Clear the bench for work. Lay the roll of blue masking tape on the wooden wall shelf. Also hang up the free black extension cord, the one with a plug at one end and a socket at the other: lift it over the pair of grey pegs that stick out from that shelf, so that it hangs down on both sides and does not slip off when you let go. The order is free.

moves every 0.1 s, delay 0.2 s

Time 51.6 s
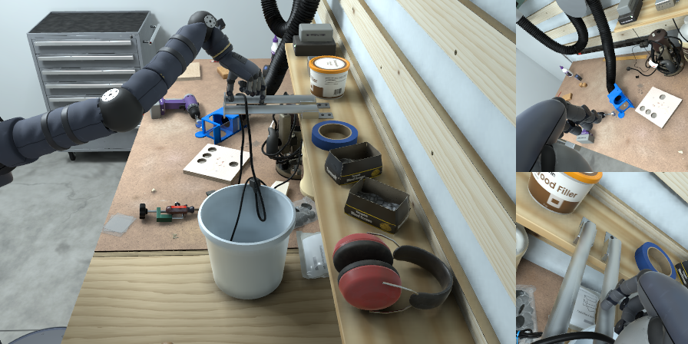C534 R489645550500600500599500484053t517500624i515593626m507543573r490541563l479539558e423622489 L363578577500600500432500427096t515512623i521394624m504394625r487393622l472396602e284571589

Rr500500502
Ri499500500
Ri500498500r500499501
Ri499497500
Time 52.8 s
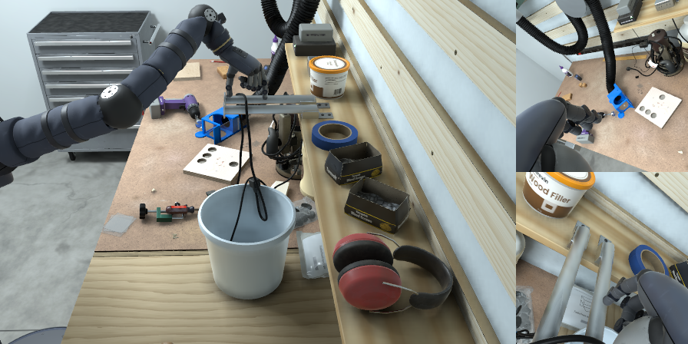C534 R488635549500600500599500484055t515499624i515593625m507544574r490540566l478539560e421618491 L364578577500600500432500427096t515512623i521394624m504394625r487393622l472396602e284571589

R458478493500494500500e495492476
R454484492500494500500e495494475
R452486492500493500500
R452486493500493501500e494496480
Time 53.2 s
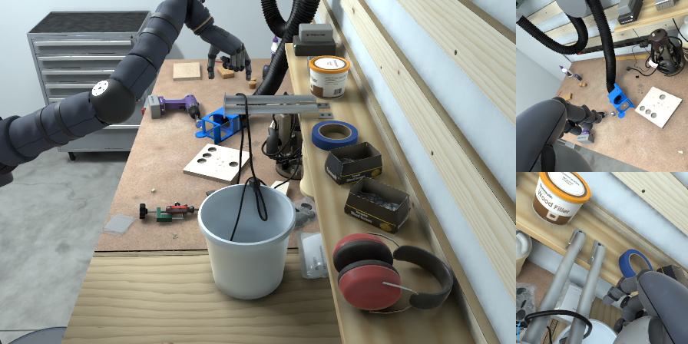C534 R470624546501600500600499492055t515499625i515594625m507544574r490540566l478539560e419615482 L363578577500600500432500427096t515512623i521394624m504394625r487393622l472396602e284571589

R457487494499494501500e490488482
R463490495499495501500e488485483
R472493496500496501500e490487487
R481495497500497501500e492490491
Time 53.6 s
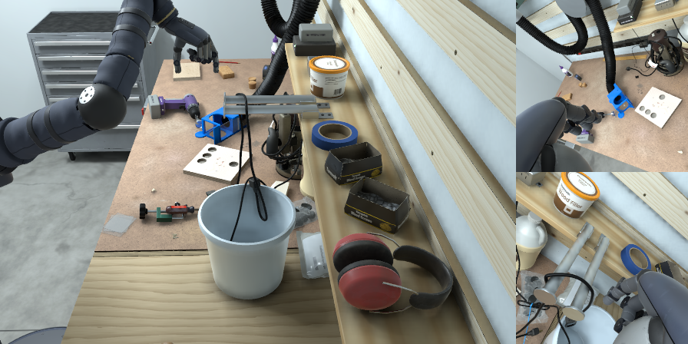C534 R452619543501600500600499502055t515499624i515594625m507544574r490540566l478539560e415611474 L364578577500600500432500427096t515512623i521394624m504394625r487393622l472396602e284571589

R491497499
hold
hold
hold
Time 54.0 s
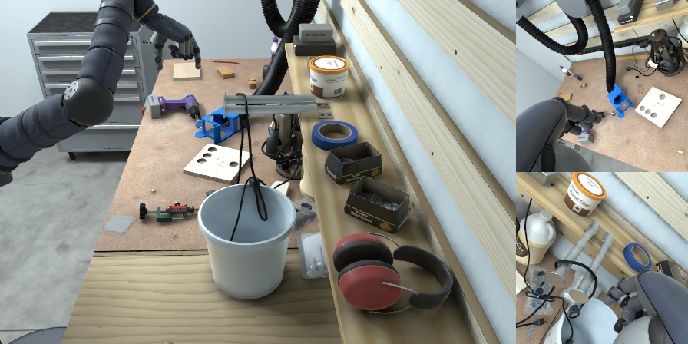C534 R447617542501600500600499504055t515499625i515594625m507544574r490540566l478539560e413608471 L363578576500600500432500427096t515512623i521394624m504394625r487393622l472396602e284571589

hold
hold
hold
hold
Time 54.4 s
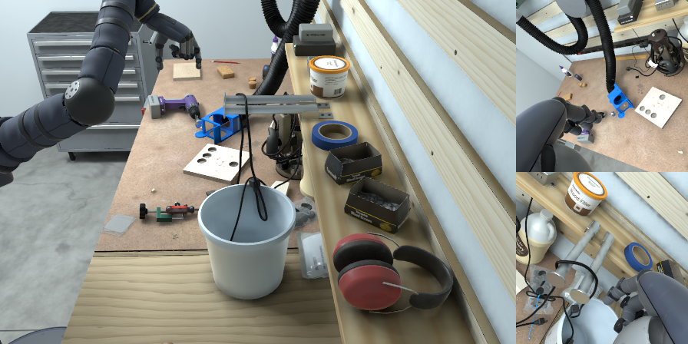C534 R447617542500600500600500504055t515499625i515594625m507544574r490540566l478539560e413608471 L364578577500600500432500427096t515512623i521394624m504394625r487393622l472396602e284571589

hold
hold
hold
hold
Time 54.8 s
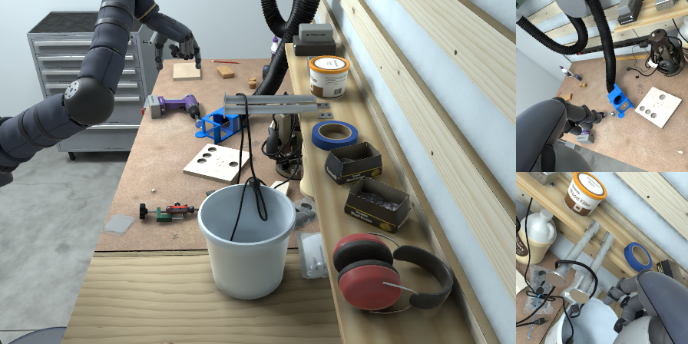C534 R447618542500600500600500504055t515499624i515594625m507544574r490540566l478539560e413608471 L364578577500600500432500427096t515512623i521394624m504394625r487393622l472396602e284571589

hold
hold
hold
hold
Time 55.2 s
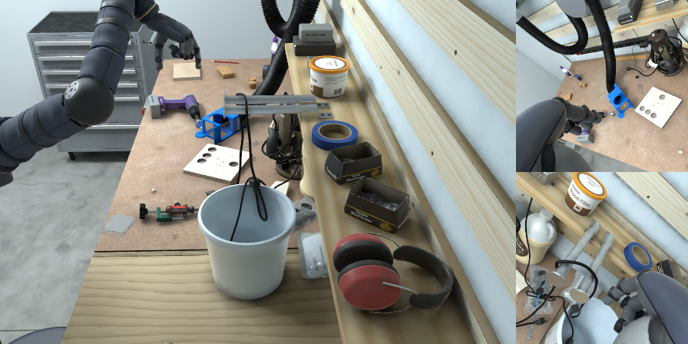C534 R447617542500600500600500504055t515499625i515594625m507544574r490540566l478539560e413608471 L363578577500600500432500427096t515512623i521394624m504394625r487393622l472396602e284571589

hold
